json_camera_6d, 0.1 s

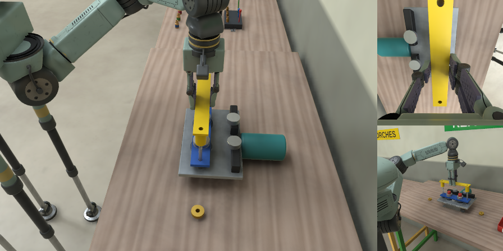R 34 -64 730, 1 71 71, -100 -4 6, 33. Base. Camera 670, -1 -71 -71
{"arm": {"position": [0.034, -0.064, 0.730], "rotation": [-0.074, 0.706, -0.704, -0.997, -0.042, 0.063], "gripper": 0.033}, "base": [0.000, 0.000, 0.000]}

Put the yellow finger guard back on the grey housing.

{"arm": {"position": [0.034, -0.063, 0.731], "rotation": [-0.075, 0.707, -0.703, -0.997, -0.042, 0.064], "gripper": 0.028}, "base": [0.000, 0.000, 0.000]}
